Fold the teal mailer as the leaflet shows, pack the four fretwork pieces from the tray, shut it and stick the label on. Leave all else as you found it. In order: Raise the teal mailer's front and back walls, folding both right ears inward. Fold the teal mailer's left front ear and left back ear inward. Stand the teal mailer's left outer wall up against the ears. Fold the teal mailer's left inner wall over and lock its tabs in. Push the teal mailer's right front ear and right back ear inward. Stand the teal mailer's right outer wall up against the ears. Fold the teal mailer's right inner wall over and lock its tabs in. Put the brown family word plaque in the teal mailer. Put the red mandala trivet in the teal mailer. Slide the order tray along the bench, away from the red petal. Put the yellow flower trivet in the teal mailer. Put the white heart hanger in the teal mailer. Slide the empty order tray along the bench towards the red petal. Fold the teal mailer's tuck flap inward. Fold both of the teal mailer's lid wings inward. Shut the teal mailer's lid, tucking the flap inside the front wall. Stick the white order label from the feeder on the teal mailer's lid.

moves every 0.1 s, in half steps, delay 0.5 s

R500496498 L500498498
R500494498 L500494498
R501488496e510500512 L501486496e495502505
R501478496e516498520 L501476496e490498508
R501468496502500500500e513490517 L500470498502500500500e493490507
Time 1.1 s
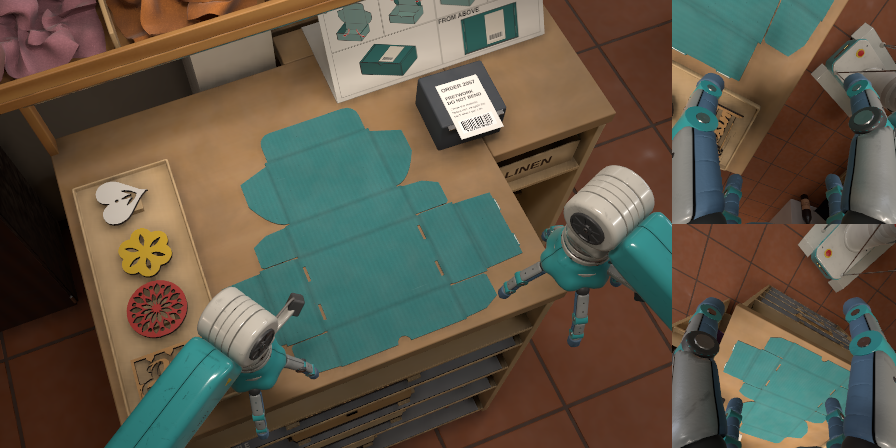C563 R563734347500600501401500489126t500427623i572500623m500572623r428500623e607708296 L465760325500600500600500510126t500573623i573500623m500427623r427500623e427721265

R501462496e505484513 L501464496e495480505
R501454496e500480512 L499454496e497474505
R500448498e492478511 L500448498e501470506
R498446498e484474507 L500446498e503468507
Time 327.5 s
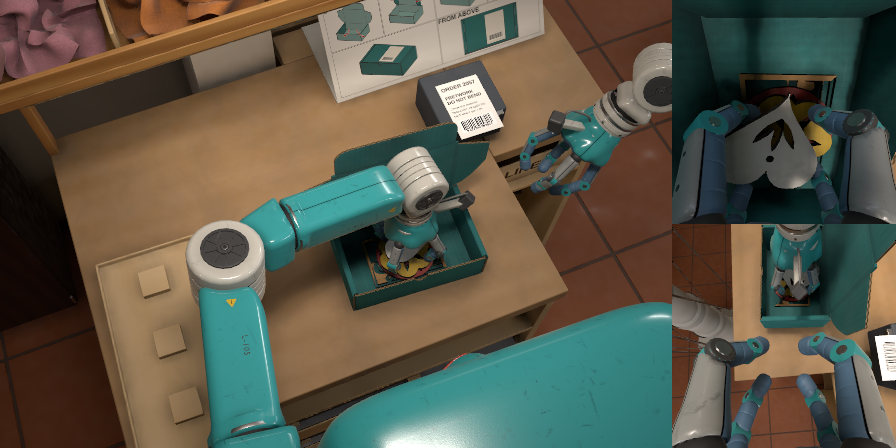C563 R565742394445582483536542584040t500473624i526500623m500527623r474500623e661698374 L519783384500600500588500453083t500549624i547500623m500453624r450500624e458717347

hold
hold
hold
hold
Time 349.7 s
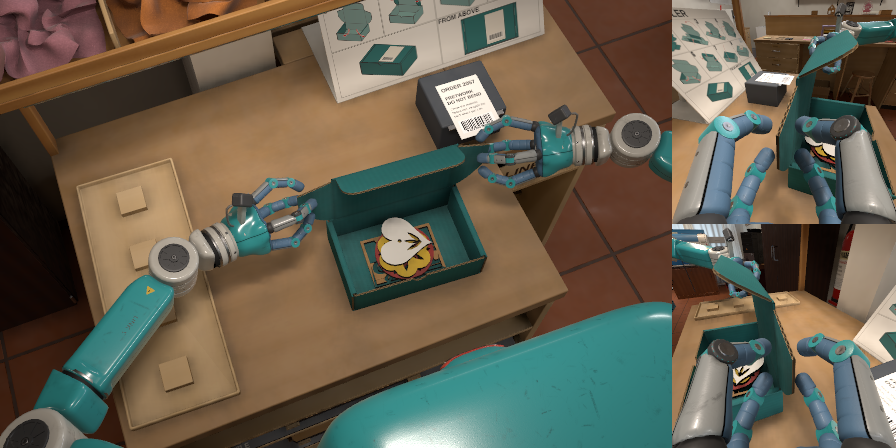C563 R546752409402517503514570570036t500475623i525500623m500525623r476500623e659739367 L480754390581518556550430449031t500523622i523500622m500478622r477500622e407733294

Rt500506500i495500500m500495500r505500500 Lt500495500i495500500m500504500r505500500
Rt500506500i495500500m500495500r505500500 Lt500495500i495500500m500504500r505500500
Rt500506500i495500500m500495500r505500500 Lt500495500i495500500m500504500r505500500
Rt500506500i495500500m500495500r505500500 Lt500495500i495500500m500504500r505500500
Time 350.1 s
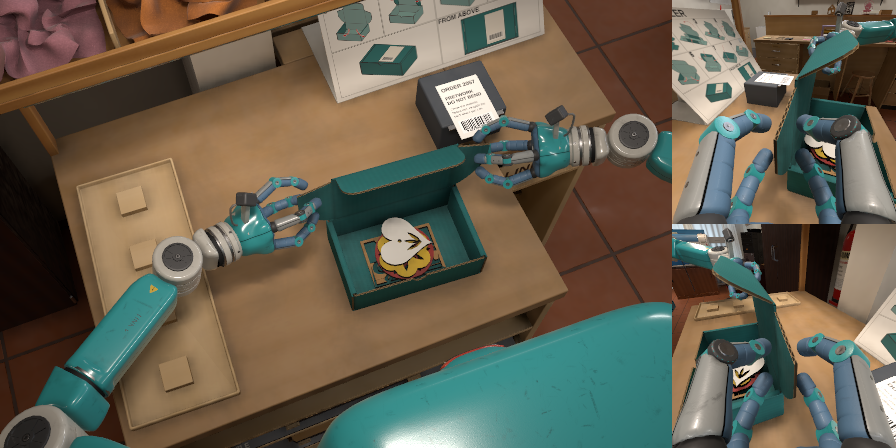C563 R546752409402517503514570570034t500477623i524500623m500524623r476500623e659739367 L480753389581518556551430449034t500524623i524500623m500476623r476500623e407733294

Rt500506500i495500500m500494500r505500500 Lt500495500i495500500m500504500r505500500
Rt500506500i495500500m500494500r505500500 Lt500495500i495500500m500504500r505500500
Rt500506500i495500500m500494500r506500500 Lt500495500i495500500m500505500r505500500
Rt500506499i495500500m500498499r506500500 Lt500495500i495500500m500505500r505500500
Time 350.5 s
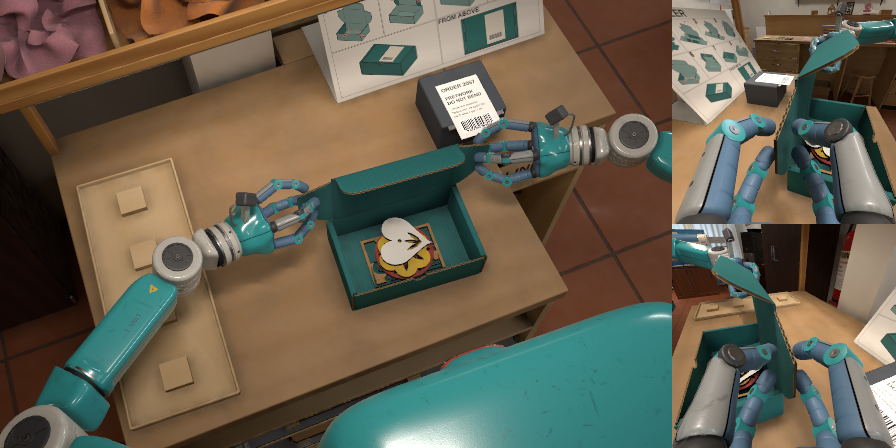C563 R546752409402517503514570570021t500485624i519500623m500519623r482500623e659739367 L480753389581518556551430449022t500517623i518500623m500481623r482500623e406733294

Rt500501499i495500500r506500500 Lt500495500i494500500m500505500r506500500
R499498497i499500500r506500500 Lt500501500i499500500m500501500r506500500
Ri500500499r507500499 Lt500501499m500500499r506500499
Rt500506497i493500496m500493497r506500496 Lt500496498i494500497m500505498r504500498
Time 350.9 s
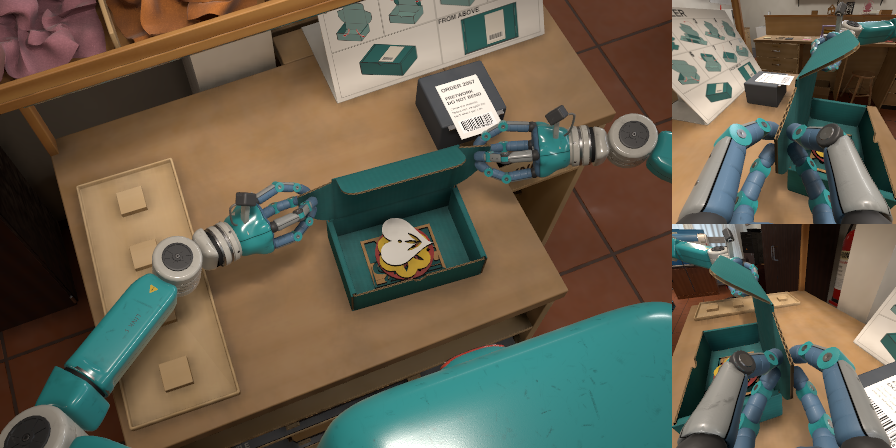C563 R546752409402517503514570570009t500491624i513500623m500514624r488500624e659739367 L480753389581518556551430449012t500511623i513500623m500485623r488500623e406733294

Rt500510496i487500494m500488495r510500493 Lt500492496i488500494m500511495r509500494
Rt500510496i487500494 Lt500491496i486500493m500513494r511500493
R501496498500502500500 L501498496500498500500
R502498488500514500500i489500494m500490495 L506498489500486500500m500510495
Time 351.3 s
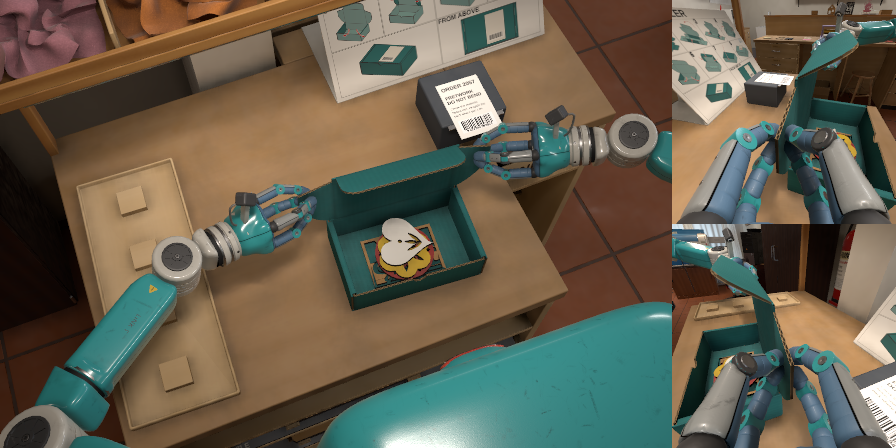C563 R546752409402517503514570570009t500491624i512500624m500514624r493500625e659739367 L480753389581518556551430449010t500510624i511500624m500487624r492500624e406733294

R502500477501526498500t500508495 L511498481500474500500
R500500468501532498500 L517498474500466500500
R495498466500534500500 L521498476500464500500
R490496467499536502500e493414538 L526498479503464499500
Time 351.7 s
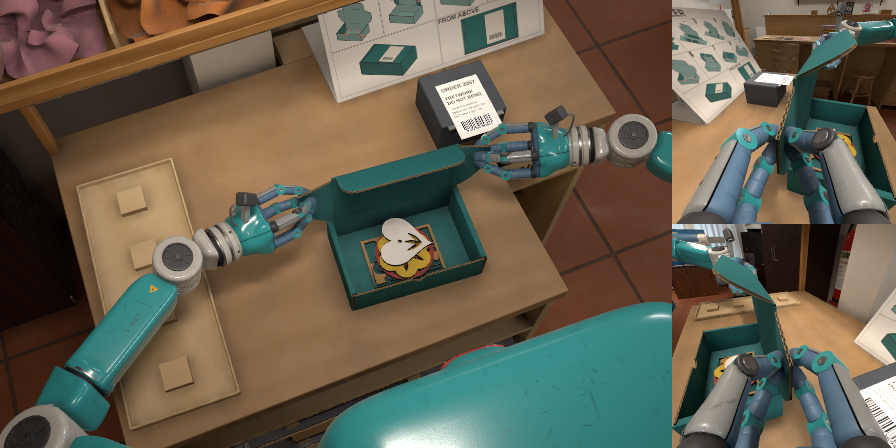C563 R546752409402517503514570570005t500493624i510500623m500512623r493500623e659738367 L480753389581518556551430449005t500508623i509500624m500489623r492500624e406733294

R487496470499538502500e477440541 L530498481503464499500
R483500471500538500500i491500495m500492496e463480540 L533498484500464500500
R478500473500536500500 L536500489500464500500
R474498476501534498500 L538500494500466500500
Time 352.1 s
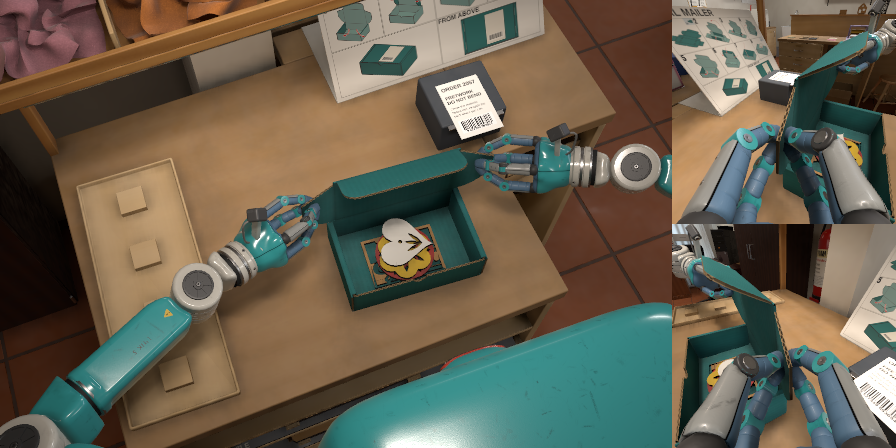C563 R546752404405518525530569565005t500493623i510500623m500512623r493500623e664726368 L482754385565518574561430463005t500507623i509500623m500489623r493500623e403727291

R470498477501530498500 L539500497500468500500m499507496r510500494
R467498480501528498500t500509495i490499496m500494497r511500494 L540498501500472500500
R464498481500526500500t500509495i489500495m500492495 L541498504500476500500t500492496m500509496
R461496484500520500500 L542498508500480500500
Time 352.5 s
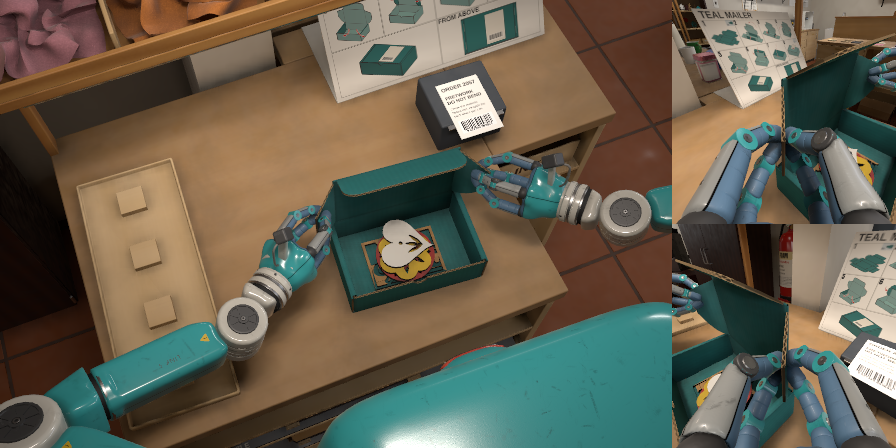C563 R544752400416516551546570554004t500493623i510500623m500510622r493500623e658720375 L487754382542517589569430481004t500508623i509500623m500491622r493500623e405725297

R458496487500516500500e430554512 L541498510499484502500
R465496490 L535496508499494502500
R472496488500494500500
hold
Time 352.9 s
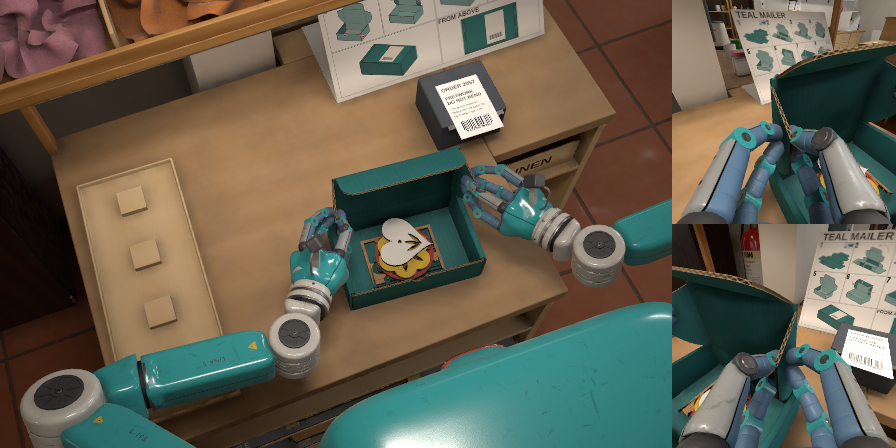C563 R540753397431517571559570540005t500491624i512500623m500510622r492500624e645731381 L492754382519517597571430499005t500510624i511500623m500491622r491500624e413735307

hold
R489494490500478500500t500511495m500492497r511500493 L516496497500522500500i486500494m500508495
R499494491500468500500t500504497i493500498m500498499r505500496 L507496492500534500500t500495496i492500496m500502497r506500494
R508494494502462501500t500492498i505500500m500508500r492500498 L497496490500540500500t500507498i505500499m500491500r494500498
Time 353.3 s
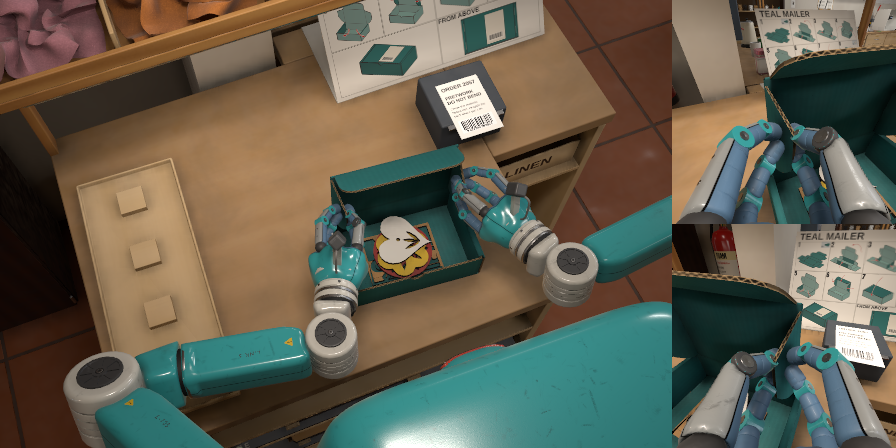C563 R538753397441517579564570532006t500490624i513500622m500510622r491500624e637739382 L493754384505518598571430509007t500511625i512500624m500491622r490500625e420741313

R515494499502458501500t500486499i513500501m500515501r483500499 L489496490500542500500t500514499i514500500m500483501r485500499
R525496507501458498500t500483500i514500501m500516502r482500500 L477496492499540502500t500516500i515500500m500483502r484500499
R532498511501460498500t500489500i513500500r487500500 L467496493499538502500t500510500i514500500
R539498503500466500500i508500500r494500500 L464496483500534500500i509500500r494500500
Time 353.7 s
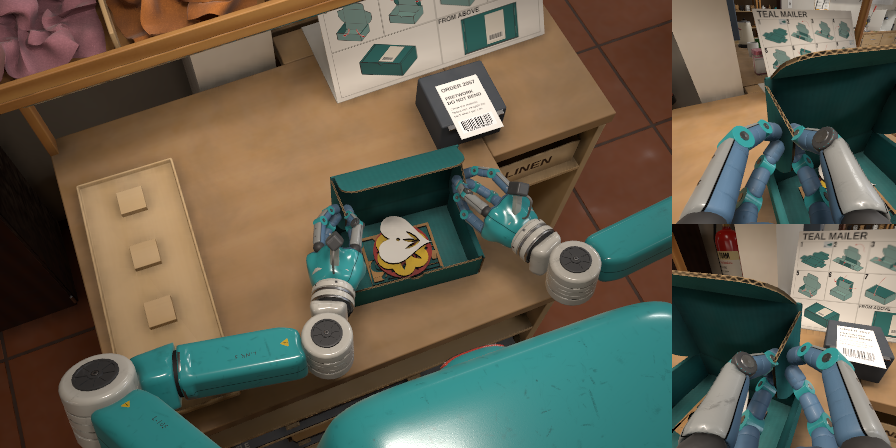C563 R539753397435518574561570537007t500490624i513500622m500510622r491500624e642735381 L493754383513517598571430503007t500511624i512500623m500491622r490500624e416738310

R544500494500474500500t500499500i502500500m500502500 L464500470498526499500i502500500m500498500
R544500488500486500500i499500500 L468500464500516500500i498500500
R543500487 L472500465500504500500
R534502499500508500500 L472502482500492500500
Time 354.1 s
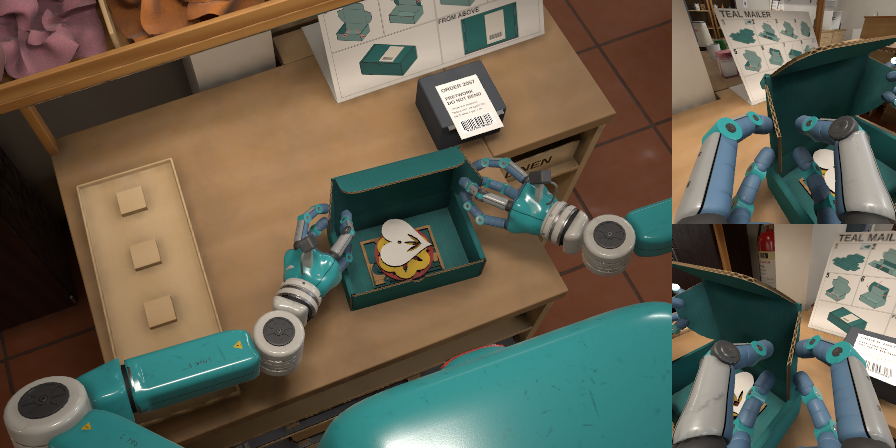C563 R544752398417517553548570553037t500474623i526500623m500525623r475500623e657722375 L489754381540517590569430482038t500526623i526500623m500475623r475500623e406726299

R526504515500518500500 L470504500500482500500
R523506525500524500500 L468506508500476500500
R519506526500524500500 L471506511500476500500
R500502530500520500500 L483502524500480500500
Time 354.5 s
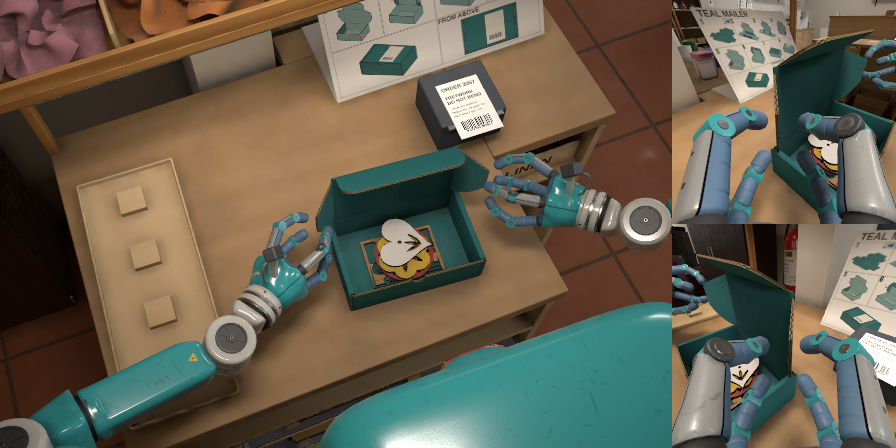C563 R553753396411517543541570559040t500473623i528500623m500527623r473500623e668717366 L482754374551518584567430474040t500527623i528500623m500473623r473500623e401722285

R484498535501514498500 L496498537500486500500
R485496524501508498500 L500496530500492500500
hold
hold
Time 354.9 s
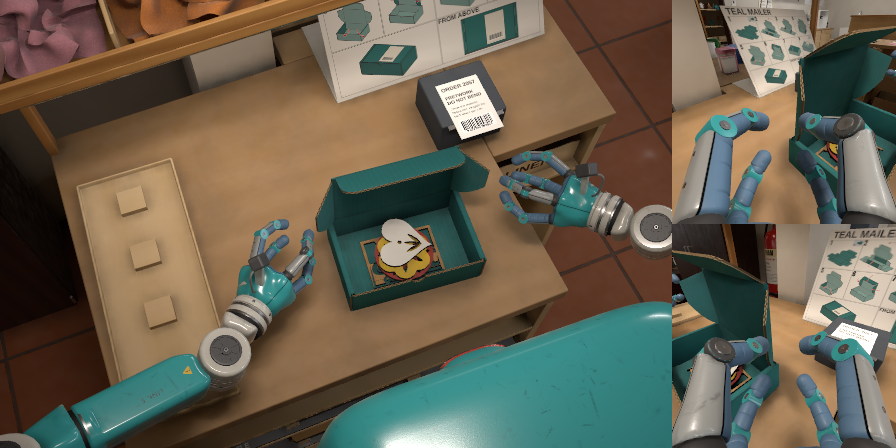C563 R558755401419517556550570551040t500473623i527500623m500527623r473500623e669718365 L475756375537518591570430485040t500527623i527500623m500473623r473500623e401723284

hold
R494500494 L506500502
R487500489500502500500 L512500502500502500500
R484498484 L515498501
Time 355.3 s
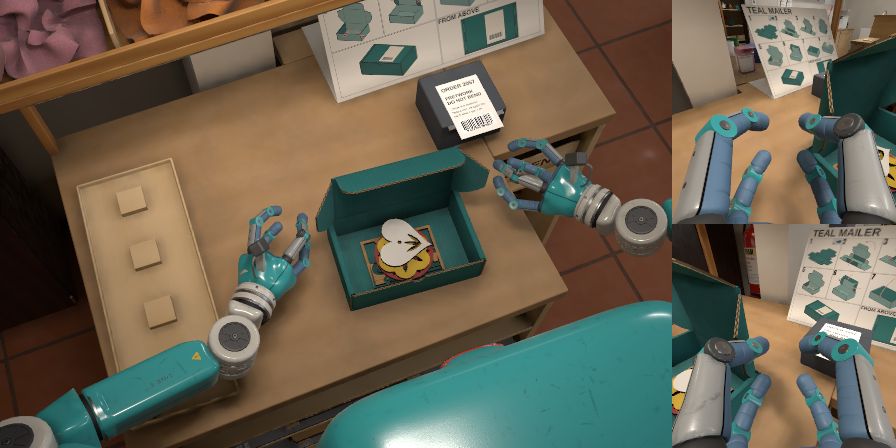C563 R556755406423518561554569548040t500473623i527500623m500527623r473500623e665720369 L474756381531518593571430490040t500527623i527500623m500473623r473500623e402725289

R484498484499502502500 L515498501500502500500
R485498488 L516498503
R484498490 L516498503
R484496492 L516498501
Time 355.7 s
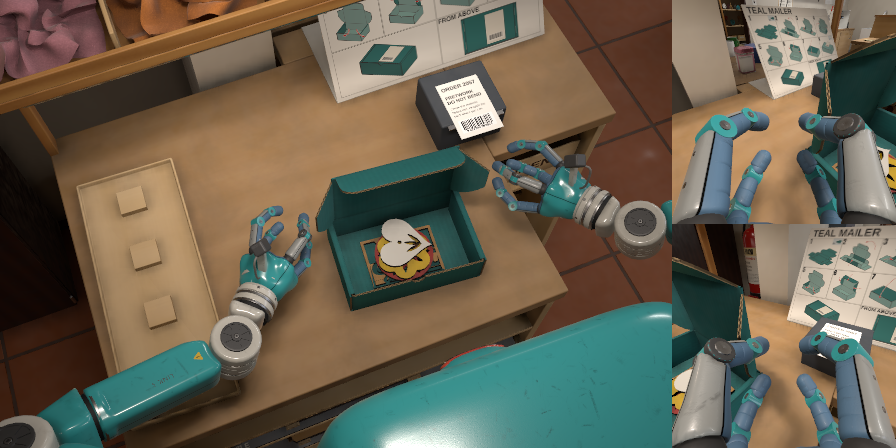C563 R555755405423518562554569547040t500473623i527500623m500527623r473500623e664721369 L475756381531518593571430490040t500527623i527500623m500473623r473500623e403725290

R484496492e485504514 L517498500502502501500
R482498490500494500500 L521498501502506501500
R478498490500488500500 L525498502500512500500
R480498495500482500500 L520496505500520500500
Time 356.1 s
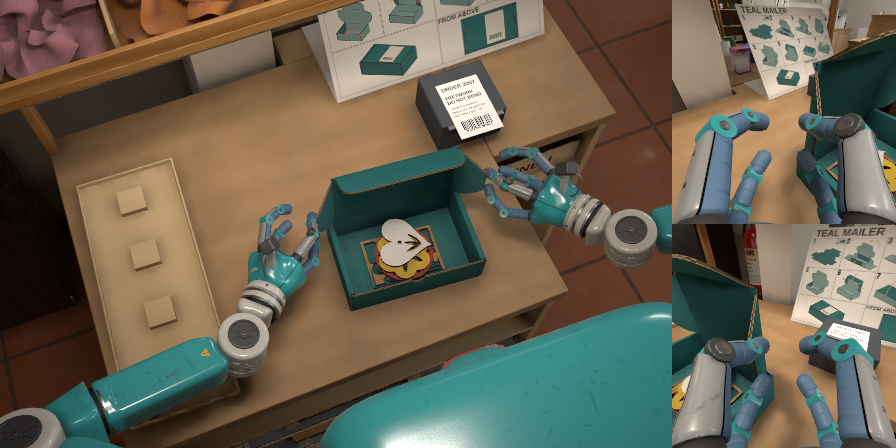C563 R551755402424517562554570547040t500473623i527500623m500527623r473500623e661724371 L478756382532518593570430489040t500527623i527500623m500473623r473500623e404726292

R487498500500476500500 L511496506500526500500t500500501
R490498503500472500500 L506496508500528500500
R490498503500470500500 L506496508500528500500t500501501
R490496505500468500500 L506498508500532500500
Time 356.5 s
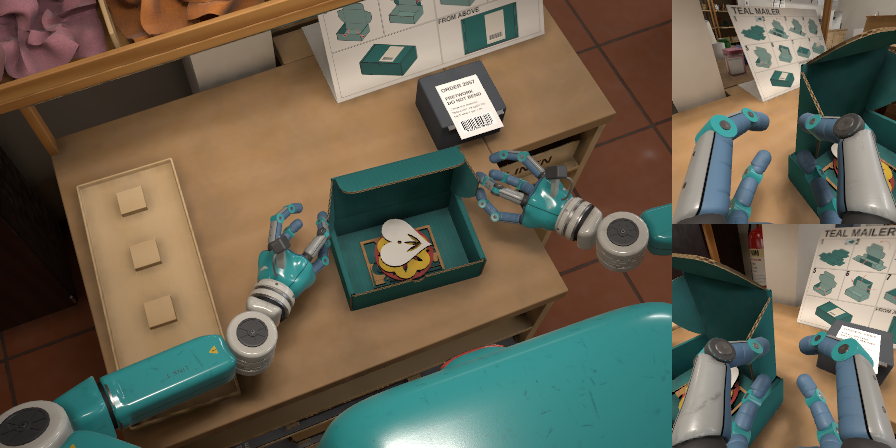C563 R547755400420517558551570550039t500474623i527500623m500527623r473500623e659724374 L483756382538517591570430484040t500526623i527500623m500473623r473500623e405728295

R490496505500464500500t500498500 L507498511499534502500t500503501
R487496506500462500500 L506498513497536501500
R489500507500464500500t500497501 L506498513498538499500
R489500507500468500500t500496501 L507498511500534500500t500503500
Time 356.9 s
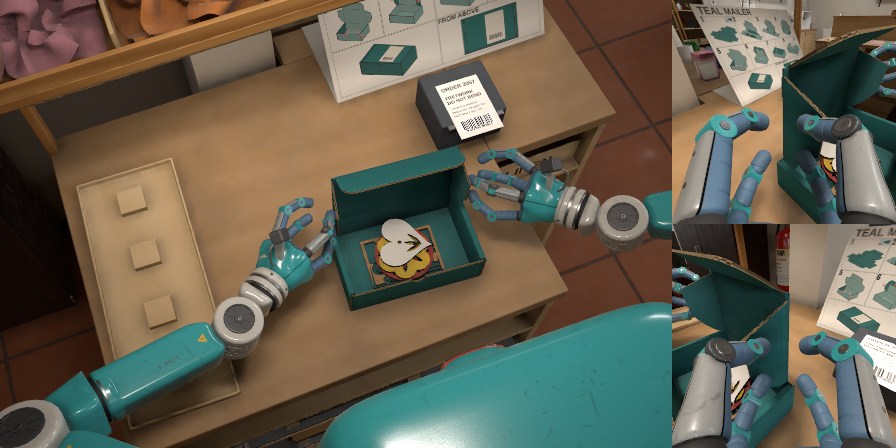C563 R544755401411517542541570559039t500474623i527500623m500527623r473500623e661722373 L485756384554517582565430471038t500525623i527500623m500473623r473500623e404726294

R487498506500470500500t500497501 L509496511500530500500t500503500
R485496507500470500500 L510496514500530500500t500503500
R483496505500470500500t500497501 L512496515500530500500
R483496500500476500500 L516496510500522500500t500504501
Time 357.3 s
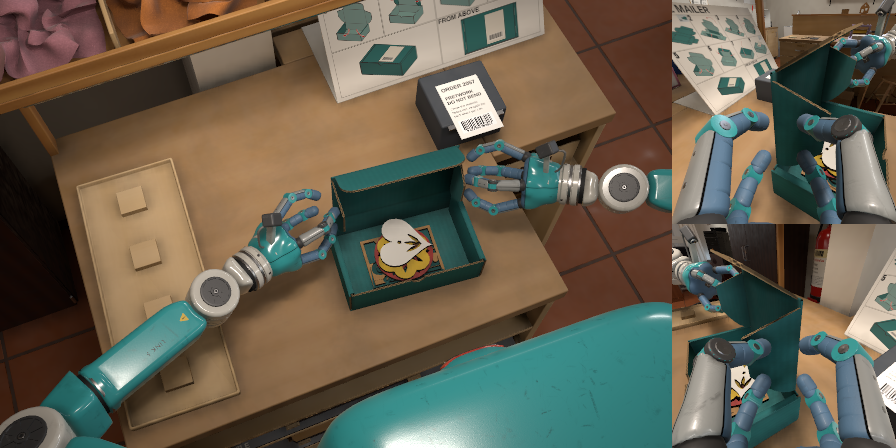C563 R542754402403517517524570568039t500474622i527500623m500527623r473500623e661733368 L486756386574518565556430455039t500525623i527500623m500473623r473500623e406733293

R477496492500484500500t500498501i500500501 L522496503500516500500
R473496486500486500500t500502500i499500501m500496499r504500499 L531496502500514500500t500499500i498500501m500504499r504500499
R470500483501486498500t500507498i496500501m500490497r509500497 L537498504500514500500t500494498i494500500m500509497r509500497
R470502483499488497500t500509497i495500502m500488496r511500496 Lt500490497i492500500m500514495r513500495
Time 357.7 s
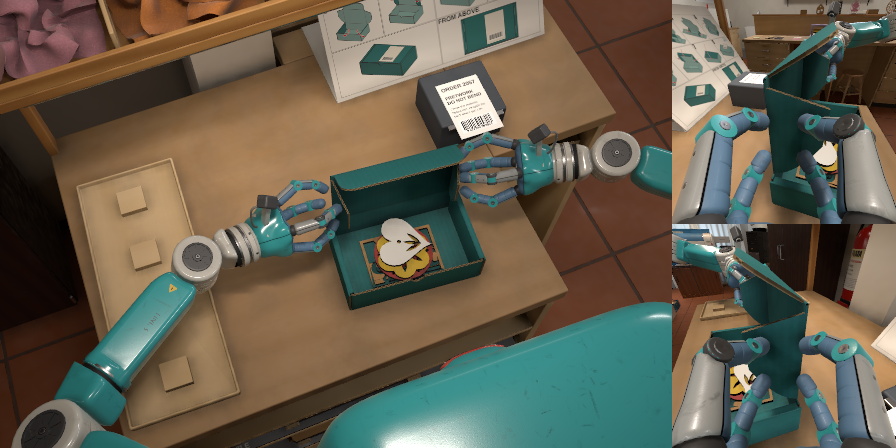C563 R539755404402517495509570571040t500473623i527500622m500527623r473500623e654742369 L488756389587518547544430444040t500526622i527500622m500473623r473500623e411738299

R476502485t500505498i502500504m500492498r506500498 Li497500503
Rt500501500i505500505m500495499r501500500 L527506497t500497499i502500505m500503499r503500499
Rt500498501i509500506m500497500r496500502 Lt500501501i506500507m500498501r496500502
Rt500499501i507500506m500495500r498500501 L526508498t500500501i505500507m500499501r497500502
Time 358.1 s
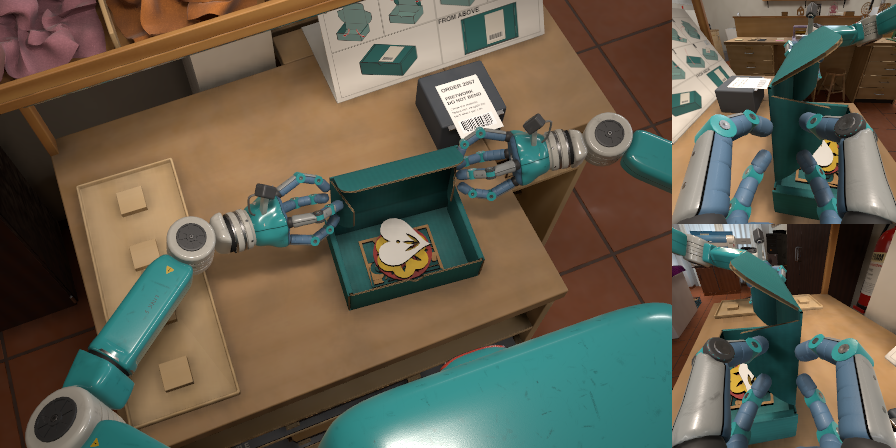C563 R538754404402516487502569572037t500474623i519500617m500525622r476500622e650744371 L489755390591516539539430440036t500526622i518500616m500477622r477500622e413739303

R471500486t500504499i501500504m500489497r506500498 L529508502t500492497i495500502m500510495r509500496
R467500486t500505498i500500503m500487496r508500496 L535508504t500483491i484500495m500522486r522500486
R462498487i500500502r508500496 L537508504t500481488i481500493m500524483r524500483
R462494487t500504498i502500503m500488497r506500497 L534508505t500488493i490500499m500517489r515500491
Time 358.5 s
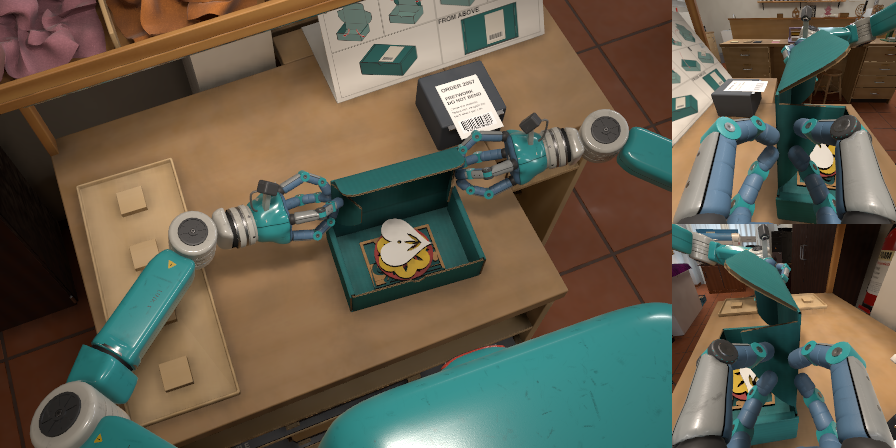C563 R538754404403517485502570572031t500479621i514500616m500523621r481500621e650744371 L490754391591516538538430439024t500521621i515500614m500484620r484500619e413739304

R465494486t500504498i502500503m500488497 L534504505497504501500t500496498i498500504m500517490
R464494483t500504498i502500503m500487497r504500499 L539504505t500496498i499500504m500518490r515500493
R464492483t500504498i502500503m500487497r503500498 L539504505r516500492
R464492483i502500502m500486497r504500498 L539504505r516500491
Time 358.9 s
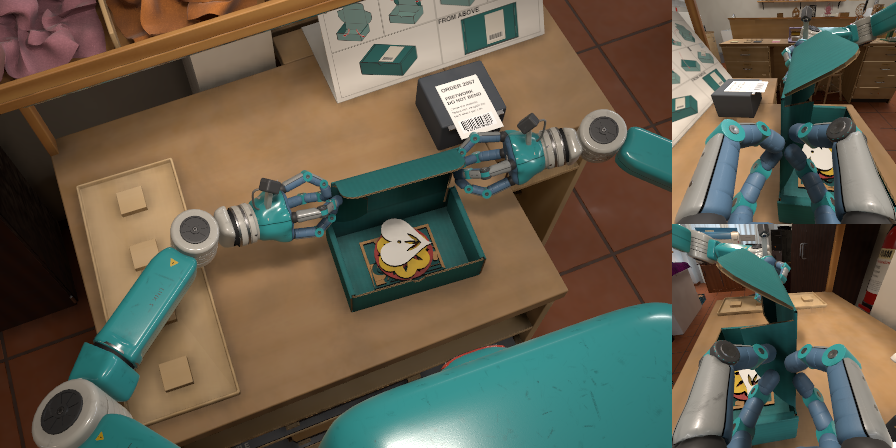C563 R536755404403518486502570572024t500482620i509500614m500520619r487500618e649744372 L491755392591517538538430439006t500509615i501500607m500489616r491500614e414739305

R464492483t500504498i501500502 Li503500507m500517489
R466490482m500486498r503500499 L539502503
Rt500504498i501500502m500485497r504500498
Rt500505498i501500502m500485497
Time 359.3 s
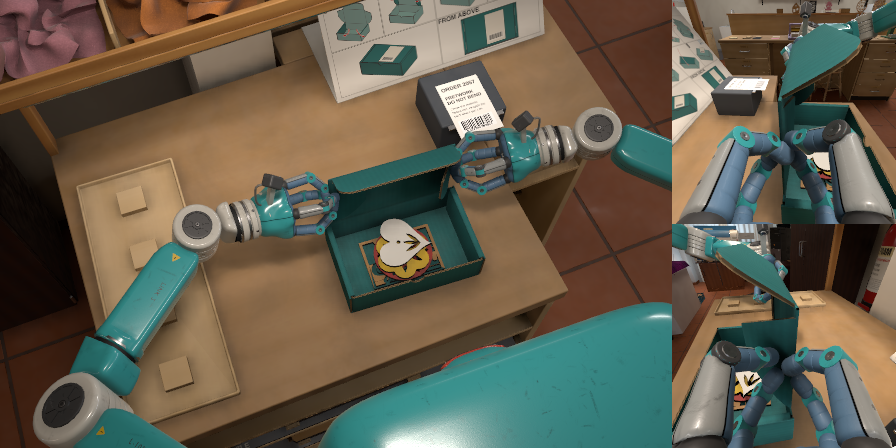C563 R535755405403519486503570572019t500485618i506500613m500518616r492500616e648743373 L491755393591518538539430440005t500508615i497500605m500490616r490500615e414738306

R469490481t500504498i502500503m500487498
Rt500499501i507500506m500492502r498500501
Rt500494503i513500508m500498504r492500504
Rt500490505i518500510m500503507r487500506
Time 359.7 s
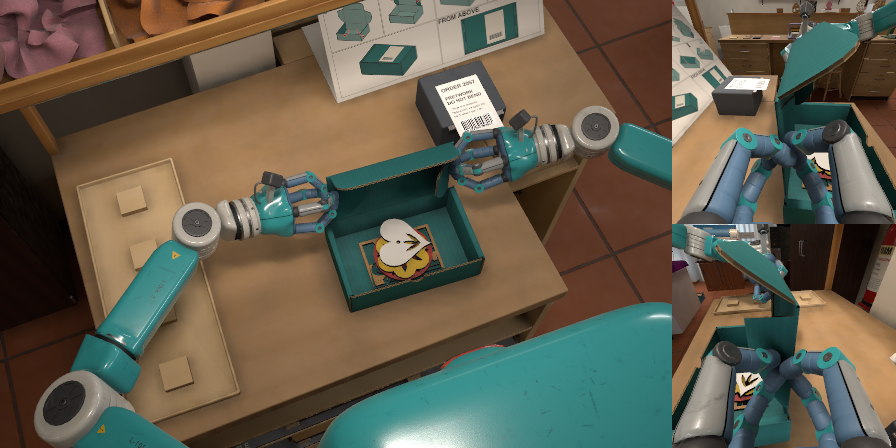C563 R535755406403519486503570572016t500487617i504500612m500516614r494500615e647743373 L490755393591518538539430440005t500508615i495500605m500490616r490500615e414738307

Rt500492504i516500509m500502506r491500504
Rt500496502i515500509m500500505r497500501
Lt500497498i505500508
R469490479t500492502i523500511m500509508r493500502 L540504499t500507503i517500513m500505497r504500499
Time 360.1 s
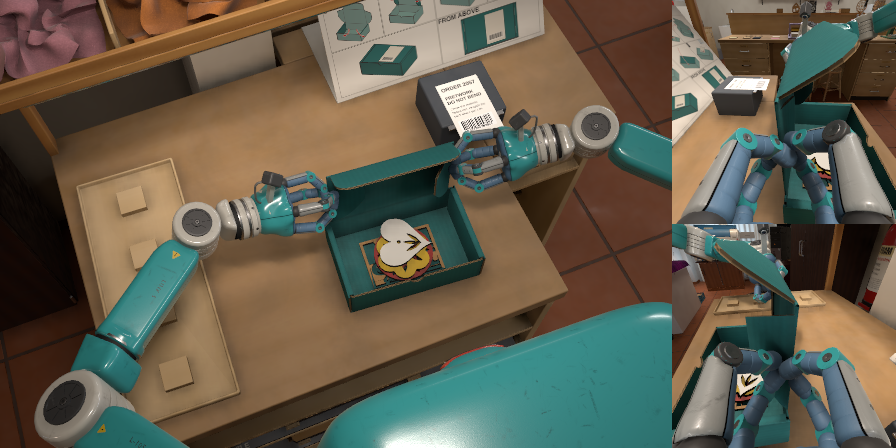C563 R535755406403519485503570572015t500487617i504500612m500516614r491500616e647743373 L491755393591518538539430440005t500508615i495500605m500490616r490500615e414738307

R468490476t500478503i537500512m500524509r476500504 L541504497t500527509i535500517m500479507r479500508
R469490474t500471503i545500511m500536509r466500503 L540504495t500539508i551500519m500460507r460500508
R471494475t500474501i547500510m500535507r471500502 L538502494t500536505i553500520m500457506r457500506
R471500473i550500505m500531504r483500500 L539498497i560500517m500473501r471500501
R473500474t500494499i538500497m500514501r493500499 L537500498i563500510m500489499r488500499
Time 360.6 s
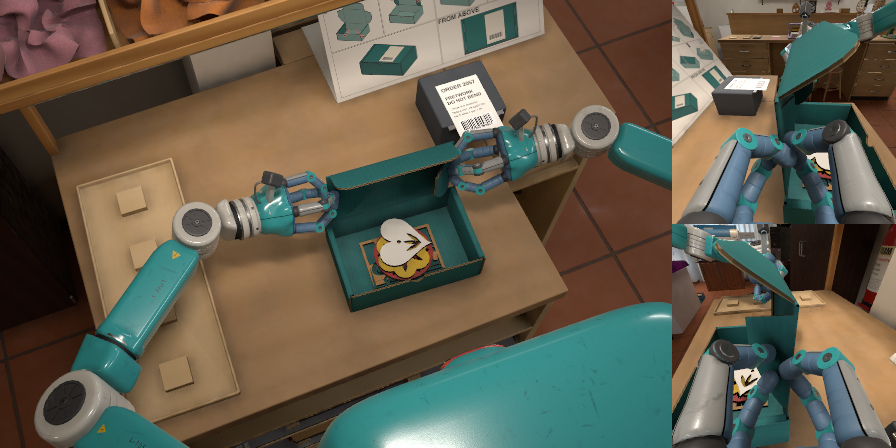C563 R535755406403519486503570572021t500481620i504500612m500516614r484500620e647743373 L491755393591518538539430440005t500508615i495500605m500490616r490500615e414738307

R481500481i518500497m500494503 L523504500t500503499i553500498r497500499
R497498490i496500500m500492502 L503498497i523500497
R501498490i488500502m500491502r499500500 L501496492i506500499
Ri489500502m500491501 L501496492i496500501m500502500
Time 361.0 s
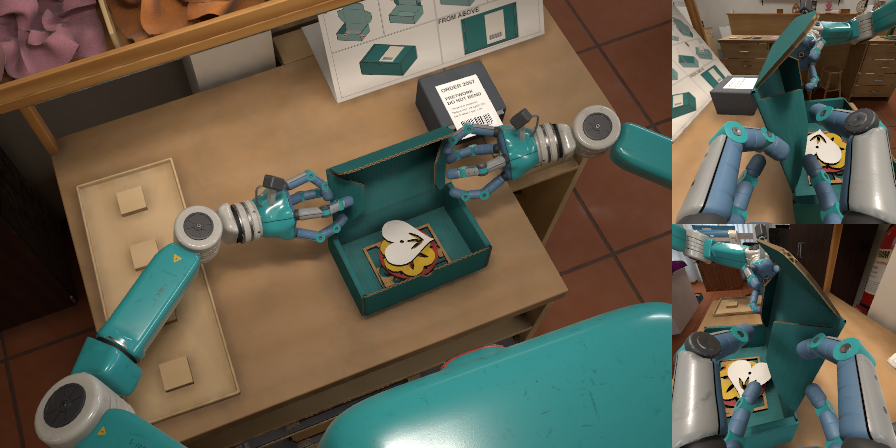C563 R533754404403519486503569573105t500448624i548500623m500566620r450500624e647743374 L493755392591517537538430439087t500550624i526500618m500450624r450500624e415739306

R502496494i493500501m500491501 L502498494i492500502m500503500
L502498494i490500502
R500498494m500493500 L502498494i490500502m500504500
R503498492 L502498494i490500501
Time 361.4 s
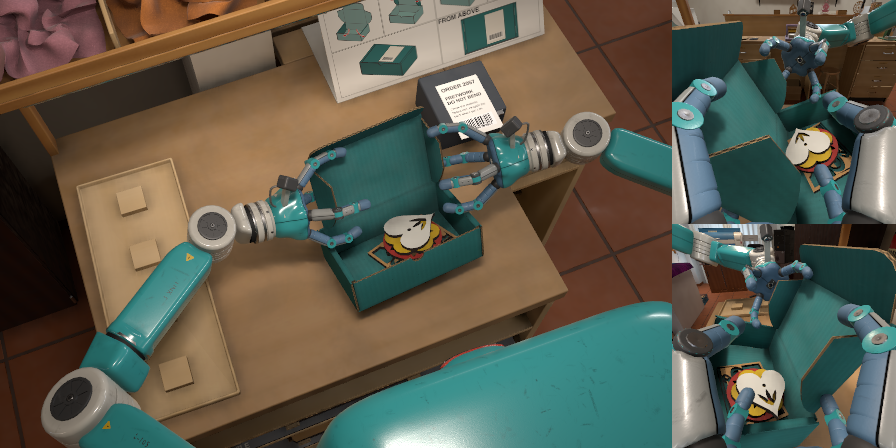C563 R531755401403518483500570571099t500447623i559500622m500559623r448500623e646744374 L496756392591518537538430439094t500553623i572500620m500445623r447500623e416739307

R503498492 L500498494i492500501m500501500
R502498494i499500501 L500498494i494500501
R500500494 L502498494m500499501
R500500494 L502498494
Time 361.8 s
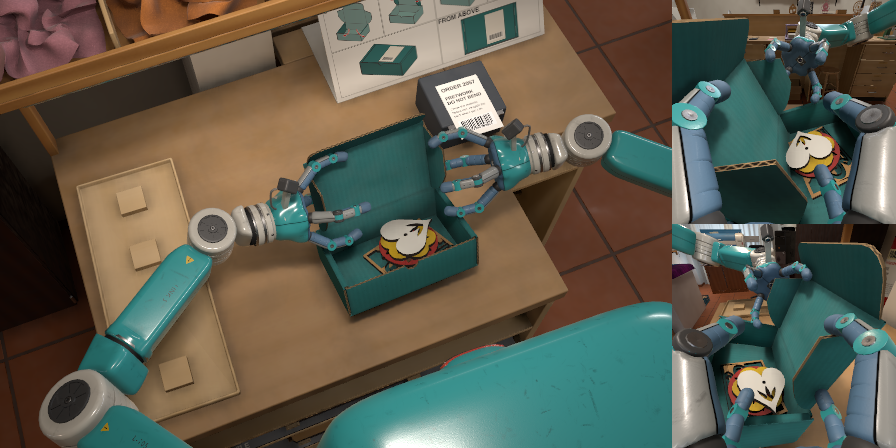C563 R531754401403517483500570571093t500447623i553500623m500553623r447500623e646744373 L496756391591518536538430439093t500553623i563500622m500447623r447500623e415739307

R500500494500500500500i498500500m500498500 L500498494
R502500494m500499500 L500498494
R506500494i497500500 L496498492
R514498496 L491498490
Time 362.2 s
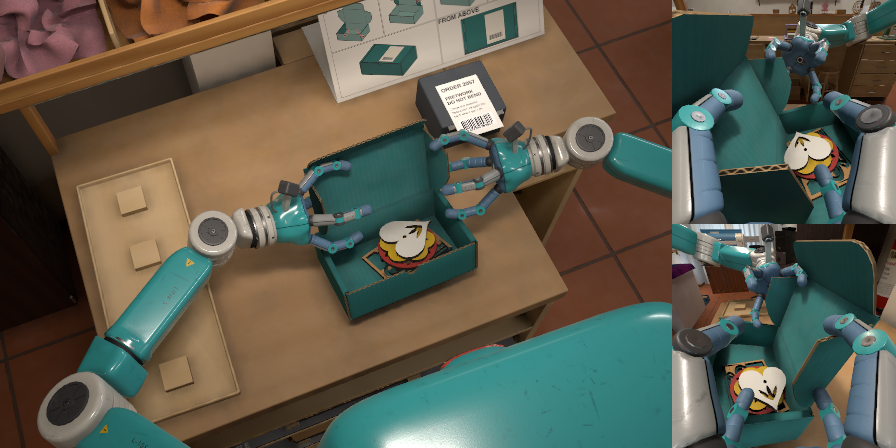C563 R532755400403517483500570572091t500447623i554500623m500551623r447500623e647744373 L496756390591518536538430439092t500553623i554500623m500448623r447500623e415739306

R523498500m500500501 L481498489
R531498502m500501500 L473498486
R540498506i496500500m500502500 L464498483i501500500
R548500508 L454498480
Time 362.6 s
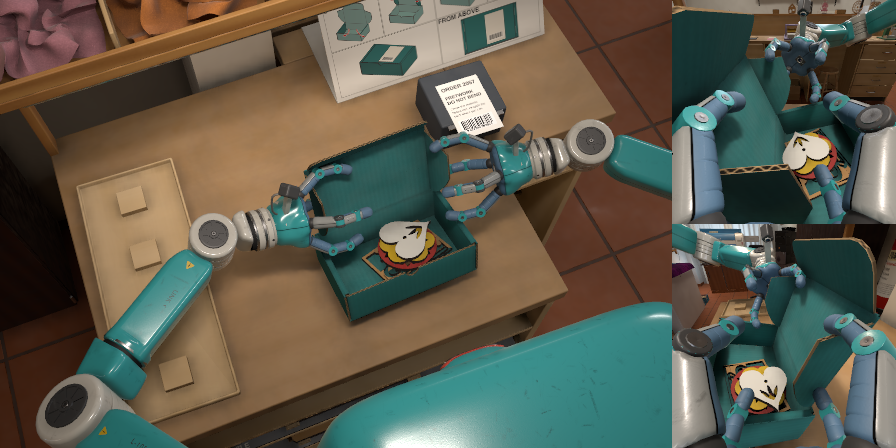C563 R532755399403517484500569572091t500447623i554500623m500551623r447500623e648744372 L497756389591518536538430439093t500553623i552500623m500447624r447500623e414739305

R556498511 L448498480
R555496513i499500500 L447498482e483490469
R533496507i502500500 L466498488i499500500
R512498502
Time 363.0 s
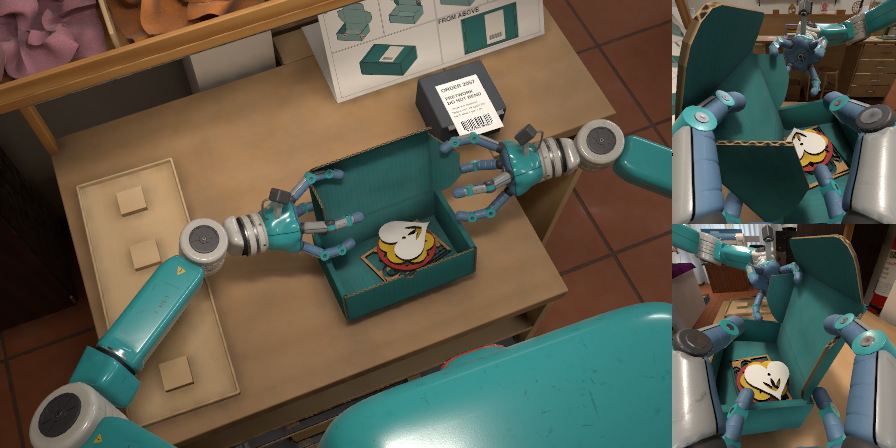C563 R539755399403517483500570572091t500447623i552500623m500552623r447500623e652744369 L490756386591518537538430439093t500553623i553500623m500447624r447500623e412739301

hold
hold
Li498500500
hold
